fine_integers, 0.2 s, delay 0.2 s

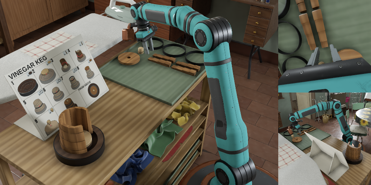R 744 -290 65, -28 -2 -96, -6 100 0, 35. Camera -172 965 938, 49 -63 -60, -79 -62 0
74391,-28990,6463,808,-28609,116,3522

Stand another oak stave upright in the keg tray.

73562,-28959,4272,935,-28595,117,3522
